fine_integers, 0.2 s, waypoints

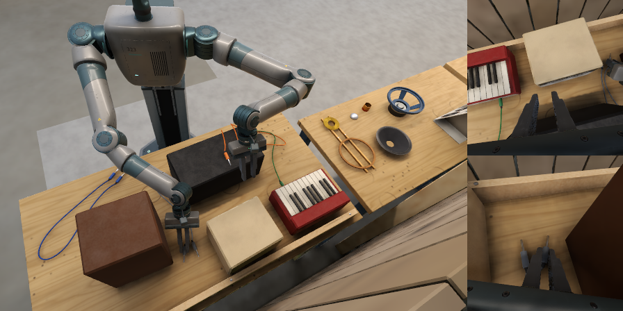R 813 124 21, 58 0 -82, 0 -100 0, 13. L 610 385 253, 33 10 -94, 30 -95 0, 28. Base. Camera 1093 215 1168, -53 11 -84, 9 99 8
81334,12377,2106,29915,-43,9474,1275,60989,38506,25272,-30084,-4594,-5328,2849,0,0,0

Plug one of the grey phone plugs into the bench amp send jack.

80908,12432,3249,29928,-51,9468,0,61011,38521,25249,-30105,-4628,-5376,2849,-15,24,-1
